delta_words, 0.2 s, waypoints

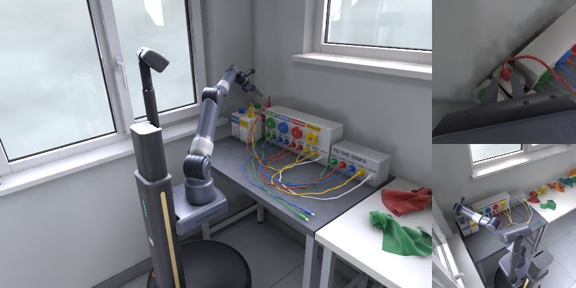R 240 535 1841, 74 67 8, 11 0 -99, 28. Base. Camera 812, -3 42 91, 100 6 0

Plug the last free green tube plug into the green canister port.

R left 14 up 40 near 18 B500500500
